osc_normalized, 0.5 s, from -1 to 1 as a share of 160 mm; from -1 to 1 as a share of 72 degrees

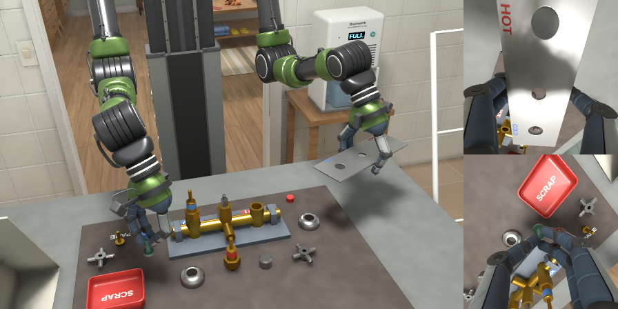R 677 -173 123, -4 -14 -99, -70 -70 13, 0, tips 0 -9 145, 12 9 147, -12 2 146. L 577 328 153, -1 0 -100, 92 40 -1, 56, tips 0 38 145, 12 -35 146, -12 -35 146. Base. Camera 1346 -131 693, -84 17 -51, 22 98 -4

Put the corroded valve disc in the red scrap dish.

[0.148, -0.330, -0.235, -0.007, -0.002, -0.098, 1.00, 0.000, 0.000, 0.000, 0.000, 0.000, 0.000, 0.000, 0.000, 0.000, 0.000, -0.002, 0.001, 0.000, 0.000, 0.000, 0.35, 0.000, 0.000, 0.000, 0.000, 0.000, 0.000, 0.000, 0.000, 0.000, 0.000, 0.000, 0.000]
